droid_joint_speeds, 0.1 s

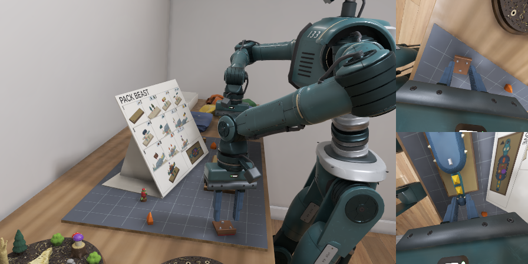R joints 82 38 -103 124 -105 79 -1, 328 -111 105, 0 0 -100, 100 0 0, 19. L joints 78 84 -111 124 -111 64 156, 300 356 53, 0 0 -100, 94 34 0, 35. Torso joints 460. Base. Camera 281 1112 461, 12 -95 -28, -99 -15 7

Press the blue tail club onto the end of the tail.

[-0.03, -0.01, -0.02, -0.03, -0.04, -0.02, 0.00, 1.00, 0.00, 0.00, 0.00, 0.00, 0.00, 0.00, 0.00, 0.68, -0.001, 0.000, 0.000, 0.00]
